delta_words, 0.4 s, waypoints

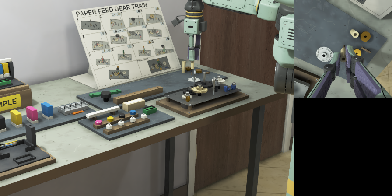R 178 484 1816, 0 100 -1, 37 0 93, 9. Base. Camera 570, 0 34 94, 100 -1 0

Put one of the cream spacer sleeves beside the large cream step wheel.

R right 10 up 63 near 70 tipaway 0 close 9
